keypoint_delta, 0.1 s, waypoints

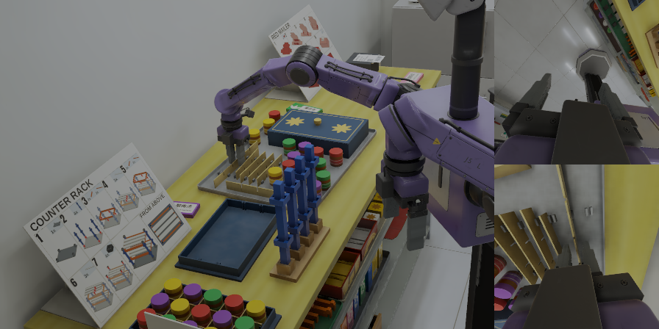R -141 1002 1805, 0 100 0, -86 0 50, 25. L 211 688 934, 0 100 0, -21 0 98, 94. Base. Camera 1035, -5 49 87, 99 11 0

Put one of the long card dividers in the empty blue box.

R500500500479500513522500488 L500500500499500500501500501 B500500500
